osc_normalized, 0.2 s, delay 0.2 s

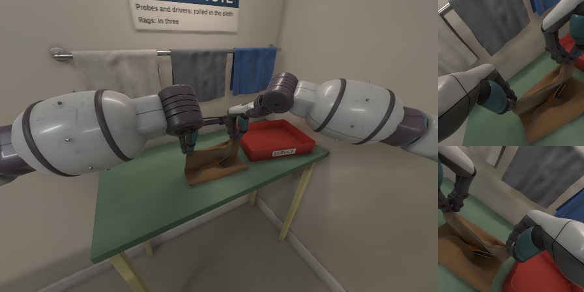R 789 -254 118, 17 5 -98, 94 29 17, 0, tips 22 50 152, 30 69 154, 6 68 153. L 750 -64 118, 18 0 -98, -98 -2 -18, 0, tips 21 -47 154, 31 -64 155, 6 -60 154. Base. Head -17 33. Camera 267 -26 437, 80 -25 -54, -29 -96 0

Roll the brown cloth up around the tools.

[-0.127, -0.028, -0.024, 0.008, -0.045, -0.001, 1.00, 0.000, 0.000, 0.000, 0.000, 0.000, 0.000, 0.000, 0.000, 0.000, -0.112, -0.022, -0.018, 0.000, -0.044, -0.015, 1.00, 0.000, 0.000, 0.000, 0.000, 0.000, 0.000, 0.000, 0.000, 0.000, 0.000, 0.000, 0.000, 0.000, 0.000]
